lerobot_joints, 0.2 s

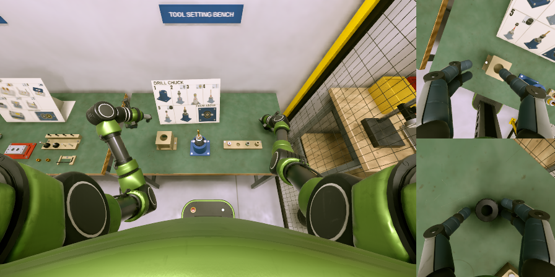R joints 21 26 42 46 -41 77, 661 -409 874, 27 -27 -92, -70 -71 1, 54, tips 0 -36 145, 12 35 147, -12 35 147. L joints 25 5 118 43 -102 95, 522 339 1137, 32 11 -94, 34 -94 0, 47, tips 0 33 146, 12 -31 146, -12 -31 147. Torso joints 824. Base. Head 0 63. Camera 97 0 1809, 45 0 -90, 0 -100 0
{"right_j1.pos": 20.7, "right_j2.pos": 26.1, "right_j3.pos": 41.6, "right_j4.pos": 45.6, "right_j5.pos": -40.8, "right_j6.pos": 77.2, "right_grip.pos": 42, "right_thumb_x.pos": 0.0, "right_thumb_y.pos": -35.6, "right_thumb_z.pos": 145.3, "right_index_x.pos": 11.5, "right_index_y.pos": 35.0, "right_index_z.pos": 146.7, "right_middle_x.pos": -11.5, "right_middle_y.pos": 35.1, "right_middle_z.pos": 146.8, "left_j1.pos": 25.0, "left_j2.pos": 4.7, "left_j3.pos": 117.7, "left_j4.pos": 43.1, "left_j5.pos": -102.3, "left_j6.pos": 94.6, "left_grip.pos": 37, "left_thumb_x.pos": 0.0, "left_thumb_y.pos": 32.9, "left_thumb_z.pos": 145.5, "left_index_x.pos": 11.5, "left_index_y.pos": -31.3, "left_index_z.pos": 146.5, "left_middle_x.pos": -11.5, "left_middle_y.pos": -31.0, "left_middle_z.pos": 146.6, "t1.pos": 824.2, "forward.pos": 0.0, "left.pos": 0.0, "turn_left.pos": 0.0, "pan.pos": 0.0, "tilt.pos": 63.4}

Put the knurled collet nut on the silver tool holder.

{"right_j1.pos": 20.8, "right_j2.pos": 27.3, "right_j3.pos": 38.4, "right_j4.pos": 47.3, "right_j5.pos": -39.5, "right_j6.pos": 74.9, "right_grip.pos": 43, "right_thumb_x.pos": 0.0, "right_thumb_y.pos": -36.5, "right_thumb_z.pos": 145.3, "right_index_x.pos": 11.5, "right_index_y.pos": 35.4, "right_index_z.pos": 146.6, "right_middle_x.pos": -11.5, "right_middle_y.pos": 35.2, "right_middle_z.pos": 146.7, "left_j1.pos": 24.9, "left_j2.pos": 4.8, "left_j3.pos": 117.7, "left_j4.pos": 43.1, "left_j5.pos": -102.2, "left_j6.pos": 94.6, "left_grip.pos": 37, "left_thumb_x.pos": 0.0, "left_thumb_y.pos": 32.9, "left_thumb_z.pos": 145.5, "left_index_x.pos": 11.5, "left_index_y.pos": -30.8, "left_index_z.pos": 146.4, "left_middle_x.pos": -11.5, "left_middle_y.pos": -31.6, "left_middle_z.pos": 146.5, "t1.pos": 824.2, "forward.pos": 0.0, "left.pos": 0.0, "turn_left.pos": 0.0, "pan.pos": 0.0, "tilt.pos": 63.4}
